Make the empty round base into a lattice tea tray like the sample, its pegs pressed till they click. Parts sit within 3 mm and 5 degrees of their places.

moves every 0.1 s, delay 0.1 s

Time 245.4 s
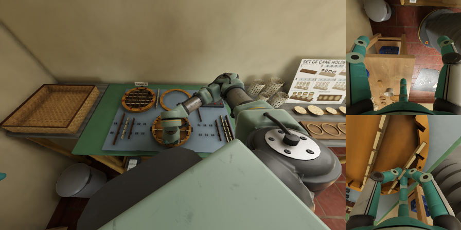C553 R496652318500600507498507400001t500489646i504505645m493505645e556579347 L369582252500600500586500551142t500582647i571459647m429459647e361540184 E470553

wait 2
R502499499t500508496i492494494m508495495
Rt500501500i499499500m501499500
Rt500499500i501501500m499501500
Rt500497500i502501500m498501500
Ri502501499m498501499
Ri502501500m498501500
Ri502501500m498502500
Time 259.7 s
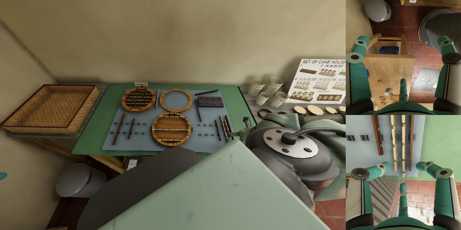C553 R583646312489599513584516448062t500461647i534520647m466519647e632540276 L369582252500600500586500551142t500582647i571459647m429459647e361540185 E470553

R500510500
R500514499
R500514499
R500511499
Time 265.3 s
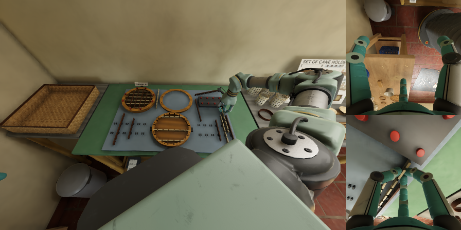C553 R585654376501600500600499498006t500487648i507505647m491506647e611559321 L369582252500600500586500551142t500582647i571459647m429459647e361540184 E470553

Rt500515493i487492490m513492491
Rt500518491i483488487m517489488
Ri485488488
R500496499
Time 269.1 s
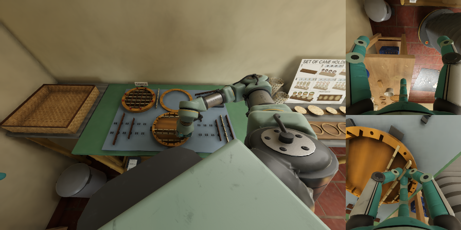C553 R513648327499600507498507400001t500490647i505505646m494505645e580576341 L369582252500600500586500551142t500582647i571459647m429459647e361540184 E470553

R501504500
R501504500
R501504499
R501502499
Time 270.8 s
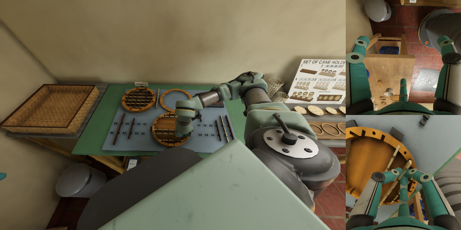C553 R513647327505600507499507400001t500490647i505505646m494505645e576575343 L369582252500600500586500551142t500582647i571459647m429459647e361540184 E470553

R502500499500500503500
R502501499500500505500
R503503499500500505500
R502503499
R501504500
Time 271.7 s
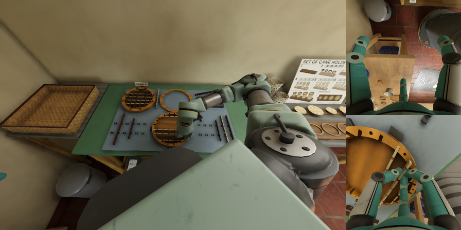C553 R513649327500600507499507400001t500490647i505505646m494505645e580576341 L369582252500600500586500551142t500582647i571459647m429459647e361540184 E470553

R501503499
hold
R501501500
hold
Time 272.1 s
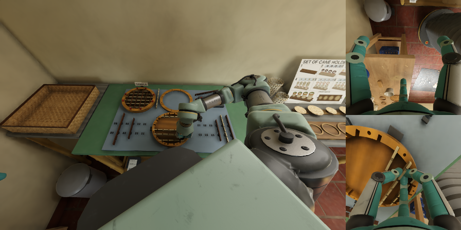C553 R513650327500600507499507400001t500490647i505505646m494505645e579577341 L369582252500600500586500551142t500582647i571459647m429459647e361540184 E470553

hold
hold
R501499499t500508496i492494495m508495495
Rt500499500i499500500m501500500
Rt500498500i501501500m499501500
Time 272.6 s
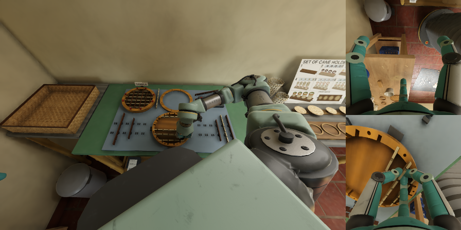C553 R513651327500600507499507400002t500489647i505506646m493506645e580577341 L369582252500600500586500551142t500582647i571459647m429459647e361540184 E470553

Rt500498500i503501500m498501500
Rt500497499i504502499m497502499
Ri504502500m499500499
Ri504502501
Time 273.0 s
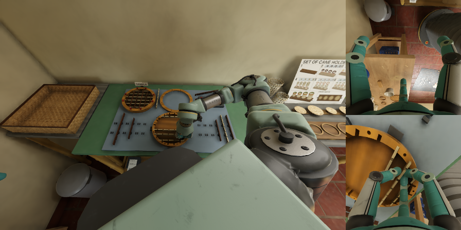C553 R513650327500600507499507400007t500486647i506506644m490507645e580577341 L369582252500600500586500551142t500582647i571459647m429459647e361540184 E470553

Ri504502502
R501497499t500499500i508503502m498501501
R501494499i510503503m497501501
R502490500i512503503m497501501
R504487500500499500500i510503503
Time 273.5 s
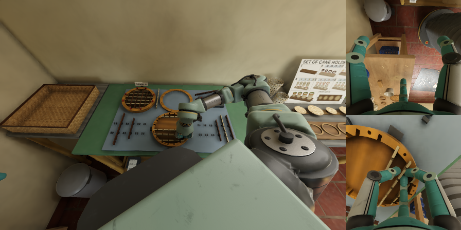C553 R513650327500600507499507400012t500484647i510507645m489508646e579577341 L369582252500600500586500551142t500582647i571459647m429459647e361540184 E470553

R511484501500493500500t500497500i511504502m496502501
R523485503500484499500i502501500
R540488507499473499500i498500499
R556493509499463498500i496499499m498500500
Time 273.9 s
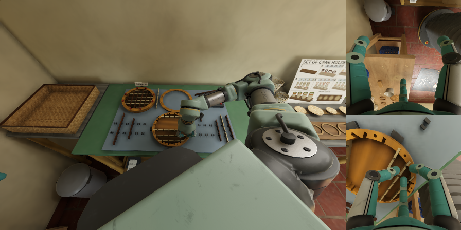C553 R516646327500600507506507400023t500482647i521511647m485509647e583573340 L369582252500600500586500551142t500582647i571459647m429459647e361540184 E470553

R568496511498456498500
R573498512498452498500
R574499512498450498500i499500500
R574499512498449498500
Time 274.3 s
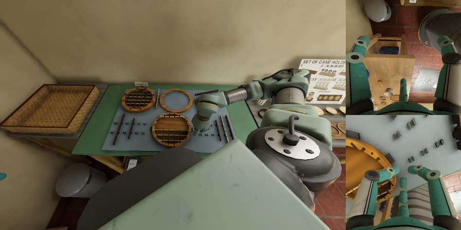C553 R536644331500600505550504414022t500481647i517510647m484509647e603563329 L369582252500600500586500551142t500582647i571459647m429459647e361540184 E470553

R574499512498449498500
R574499513498450498500
R569499511498453499500
R561499510499458499500e522485463
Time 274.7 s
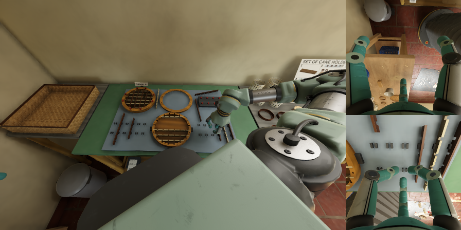C553 R561644335500600502589501455022t500481647i517510647m483509647e619554311 L369582252500600500586500551142t500582647i571459647m429459647e361540184 E470553

R546500507499468500500e514491474
R528502505500480500500
R513505502500490500500
R505508500
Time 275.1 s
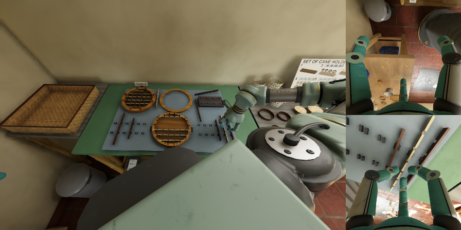C553 R578644338500600500600501494022t500481647i517510647m483509647e625549300 L369582252500600500586500551142t500582647i571459647m429459647e360540184 E470553

R502509499
hold
hold
hold
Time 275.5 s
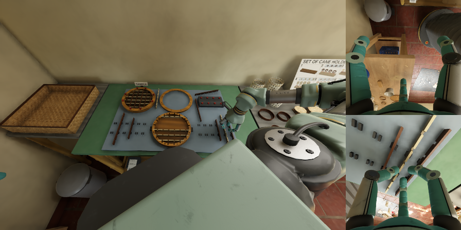C553 R579647339500600500600500497022t500481647i517510647m483509647e625549301 L369582252500600500586500551142t500582647i571459647m429459647e361540184 E470553

hold
R499501499
R498504499
R499511499
R500515500t500502500i498498500m502499500
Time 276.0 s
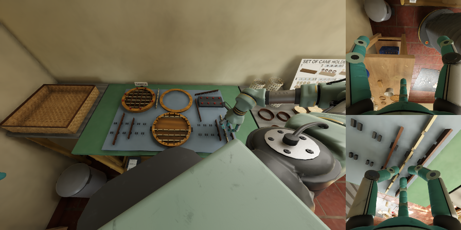C553 R579648339500600500600500497022t500481647i517510647m483509647e625550302 L369582252500600500586500551142t500582647i571459647m429459647e361540184 E470553

R500515500t500504498i495497498m505497498
R500511499t500503500i497498500m503499500
Rt500504500i496498500m504498500
Rt500503501
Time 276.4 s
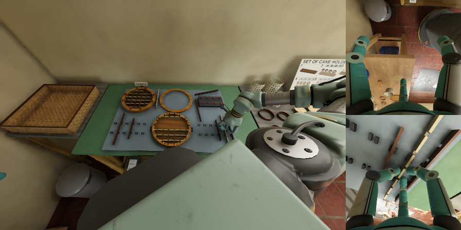C553 R578653339500600500600500497015t500484646i514508646m487507646e623551304 L369582252500600500586500551142t500582647i571459647m429459647e361540184 E470553

Rt500504500i496498500m504498500
Rt500505500i496498500m504498500
Rt500501500i496498500m504497500
Rt500499500i501500500m504497500
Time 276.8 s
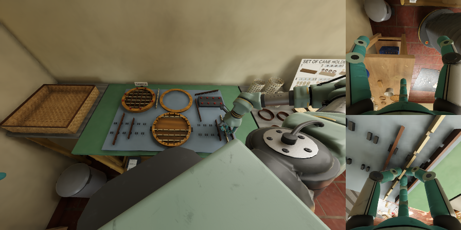C553 R578653339500600500600500497008t500488647i510506647m490506647e623551305 L369582252500600500586500551142t500582647i571459647m429459647e361540184 E470553

Rm505496500
Rt500502499i499499499m503497499
Rt500508497i492495496m507495495
Rt500513494i485491492m512492491
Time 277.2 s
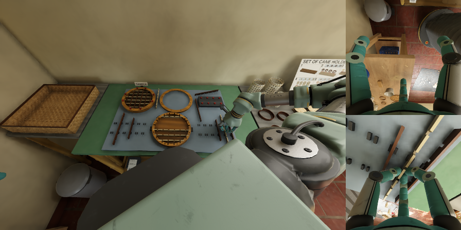C553 R578653339500600500600500497007t500486647i510506647m493505648e623551304 L369582252500600500586500551142t500582647i571459647m429459647e361540184 E470553

Rt500516492i483490489m516489488
hold
R500494499
R500488499i485490490m515490489
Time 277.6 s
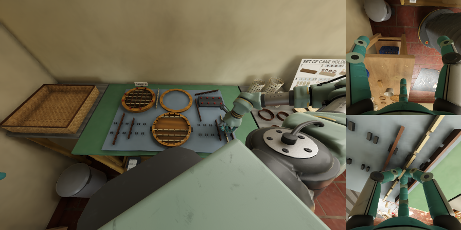C553 R578653339500600500600500497001t500488647i506504645m495504646e623551304 L369582252500600500586500551142t500582647i571459647m429459647e361540184 E470553

R494477500500503500500
R485469500500508500500
R465471501501519500500m515490488
R447479502501529500500
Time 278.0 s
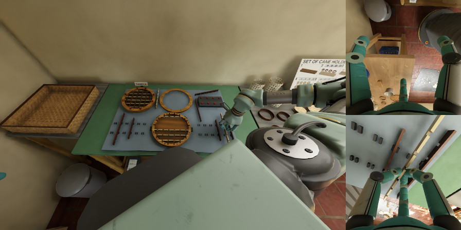C553 R577648339500600500600500494001t500489647i506504645m495504646e624550303 L369582252500600500586500551142t500582647i571459647m429459647e361540184 E470553

R430489504501538500500
R421495505501543500500
R416498505501545501500e448524563
R415498504502546501500e440523562
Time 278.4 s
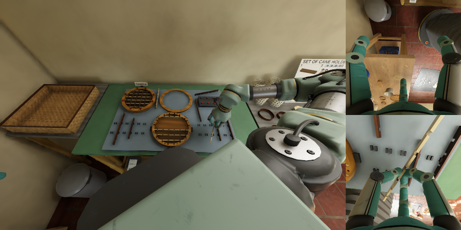C553 R556643340500600502590500457001t500489647i506504645m495504646e616555316 L369582252500600500586500551142t500582647i571459647m429459647e361540184 E470553

R415498503502547501500e432522559
R416498503502547502500
R415499504502547502500
R417500504502546502500
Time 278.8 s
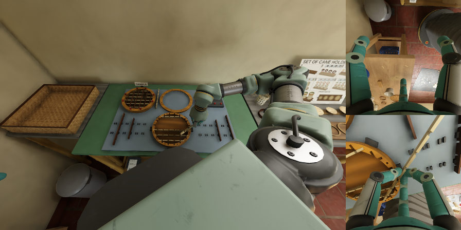C553 R528643342500600503556503417001t500489647i506504645m495504646e595563335 L369582252500600500586500551142t500582647i571459647m429459647e361540184 E470553

R425502503502542502500
R438505502502535502500
R459508501501524502500
R478509500501513502500
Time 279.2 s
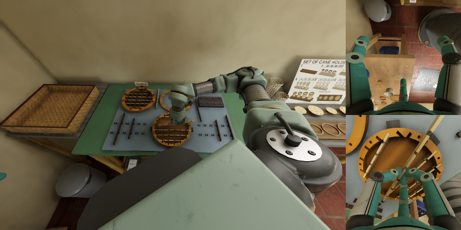C553 R502644343501600505510505401001t500489647i506504645m495504646e571572345 L369582252500600500586500551142t500582647i571459647m429459647e361540184 E470553

R493506500
R499503500
hold
R501500500500500500500
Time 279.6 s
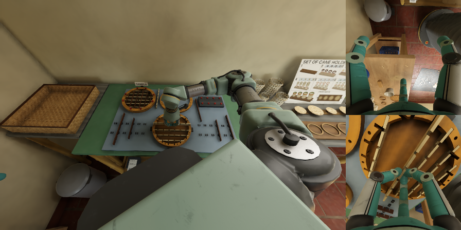C553 R496646344500600506498506400001t500489647i506504645m495504646e566575346 L369582251500600500586500551142t500582647i571459647m429459647e361540184 E470553

hold
R501499499
R501499499
R501500499501500499500
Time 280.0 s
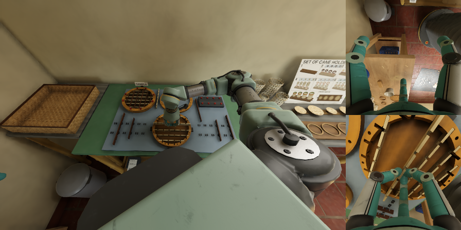C553 R496646344500600506498506400001t500489647i506504645m495504646e566575346 L369582252500600500586500551142t500582647i571459647m429459647e361540184 E470553

R501501499501500498500
R500501500
R500502500501501498500
R500504500
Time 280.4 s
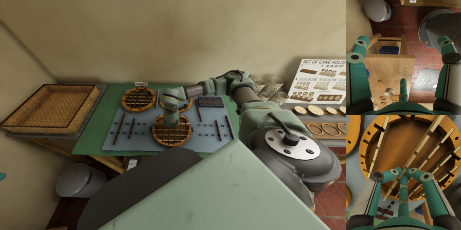C553 R496647344502600507498507400001t500489647i506504645m495504646e564575347 L369582252500600500586500551142t500582647i571459647m429459647e361540184 E470553

R501505499
R501506499500500500500
R501506499
R501506500
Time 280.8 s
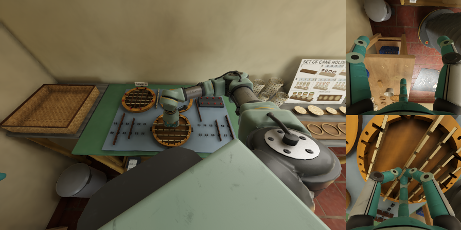C553 R496649344503600507498507400001t500489647i506504645m495504646e563576347 L369582252500600500586500551142t500582647i571459647m429459647e361540184 E470553

R501506500
R501506500m515490489
R501505499
R501503499
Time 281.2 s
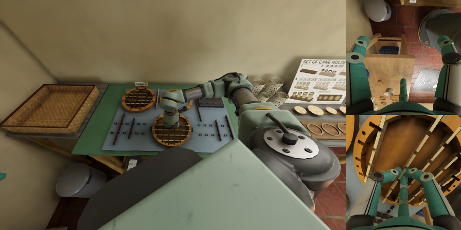C553 R496651344503600507498507400001t500489647i506504645m495504646e563578346 L369582252500600500586500551142t500582647i571459647m429459647e361540184 E470553

hold
hold
hold
Rt500511494i489493492m512492492
Rt500504499i496497498m504497498
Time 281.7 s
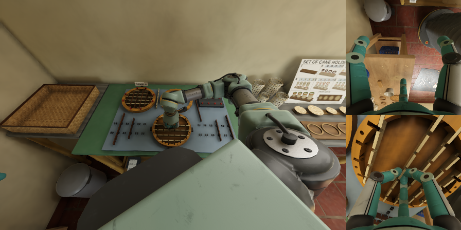C553 R496652344503600507498507400001t500488647i506504645m495504646e563578346 L369582252500600500586500551142t500582647i571459647m429459647e361540184 E470553

Rt500499500i501500500m499500500
Rt500498500i502501500m498501500
Rt500497499i503501499m497501499
hold
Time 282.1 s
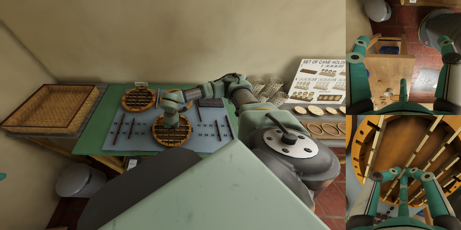C553 R496652344503600507498507400006t500486647i508505646m493505646e563578346 L369582252500600500586500551142t500582647i571459647m429459647e361540184 E470553

Ri501501500m499501500
Rt500501500
R501498500t500499500i502501500m499501500
R501495500t500499500i503501501m496502500
R501492500t500499500i504501501
R501488500500499500500m496501501
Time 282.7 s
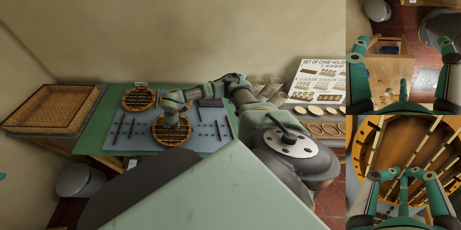C553 R496652344503600507498507400011t500484647i510507645m491507646e563578346 L369582252500600500586500551142t500582647i571459647m429459647e361540184 E470553

R500486501500497500500t500504500i498499501m502498501
R496482508499491500500t500505500i497498501
R490480517499482499500t500505500i496498500m504497500
R483483528498471499500t500503499i496498498m504497498
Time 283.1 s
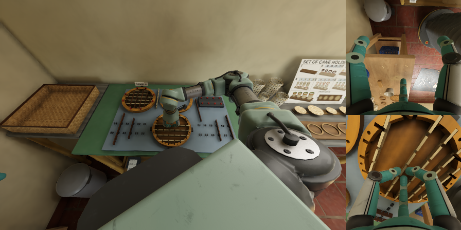C553 R496648344503600507501507400010t500487647i511507647m489507647e563576347 L369582252500600500586500551142t500582647i571459647m429459647e361540184 E470553

R478490536497462498500t500507497i491495495m509494495
R475496541497457498500t500502499i497498499m502498499
R473498543497454499500t500504498i495497497m505497497
R473498544497453500500t500501499i498499499m502499499
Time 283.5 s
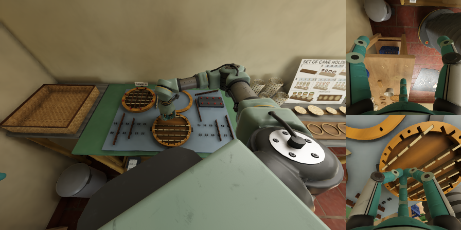C553 R489644355503600505539503408000t500491645i507504645m493503645e557570350 L369582252500600500586500551142t500582647i571459647m429459647e361540184 E470553

R474498545498452500500t500499501i502501501m498502501
R474498545498452500500
R474498544498453500500
R475498542498454501500
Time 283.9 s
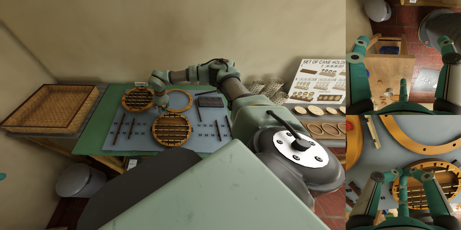C553 R480644370502600502581500441003t500490646i508504646m492505646e545566351 L369582251500600500586500551142t500582647i571459647m429459647e361540183 E470553

R477498539499458501500
R482499530500467501500
R488500520500477501500
R495502511500487501500
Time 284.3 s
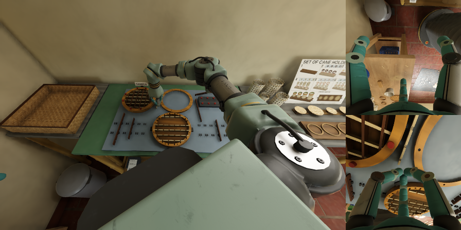C553 R472644384501600500599499486004t500490646i508505646m491505646e531564351 L369582251500600500586500551142t500582647i571459647m429459647e362540183 E470553

R499504504
R501504501
hold
hold
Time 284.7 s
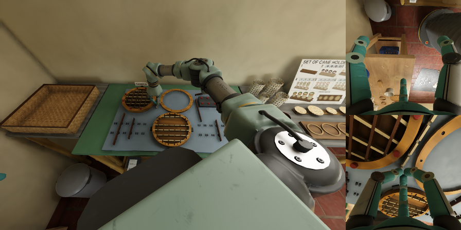C553 R470645386500600500600500497004t500490646i508505646m491505646e527565350 L369582251500600500586500551142t500582647i571459647m429459647e362540183 E470553

hold
R501501499
R501504499
R501511499
R502515499
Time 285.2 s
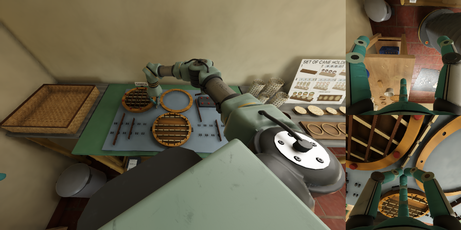C553 R470646387500600500600500497004t500490646i508505646m491505646e527566350 L369582251500600500586500551142t500582647i571459647m429459647e362540183 E470553

R502515500
R502511499
hold
hold
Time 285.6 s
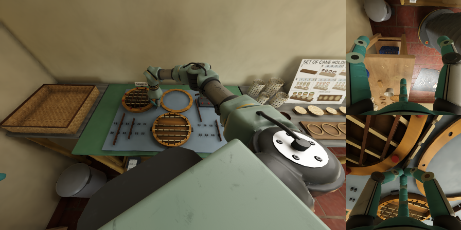C553 R470651387500600500600500497004t500490646i508505646m491505646e526569349 L369582251500600500586500551142t500582647i571459647m429459647e362540183 E470553

R501500498
R501500495i500500501
R501500489m500499501
R501499481
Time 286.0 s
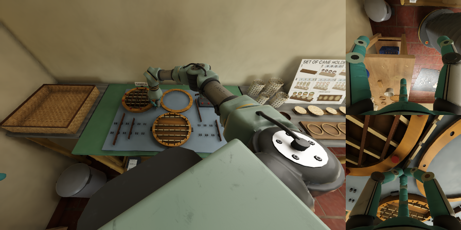C553 R470652386500600500600500497004t500490646i509505646m492505646e526570349 L369582251500600500586500551142t500582647i571459647m429459647e362540183 E470553

R501499474
R501499470
R501499468
R501499467m499499500
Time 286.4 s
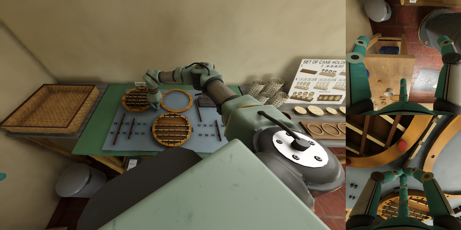C553 R469652379500600500600500497004t500490647i509506647m492505647e530569350 L369582251500600500586500551142t500582647i571459647m429459647e362540183 E470553

R501499470i500499499
R501499474
R501499481t500501500m500499499
R501499487
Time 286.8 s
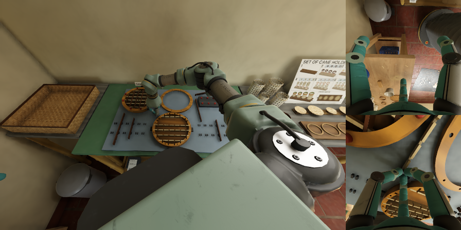C553 R469652369500600500600500497004t500489647i508505646m491505647e534569350 L369582251500600500586500551142t500582647i571459647m429459647e362540183 E470553

hold
hold
hold
Rm500498500
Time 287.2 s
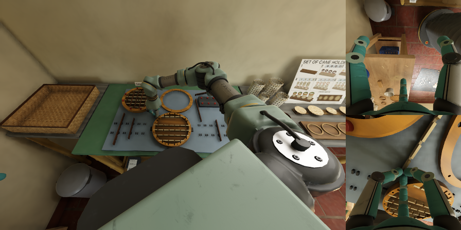C553 R469652366500600500600500497004t500490647i509505646m491505646e534568350 L369582251500600500586500551142t500582647i571459647m429459647e362540183 E470553

Rt500502499i500499500
hold
R501496499
R501491499
R501487499
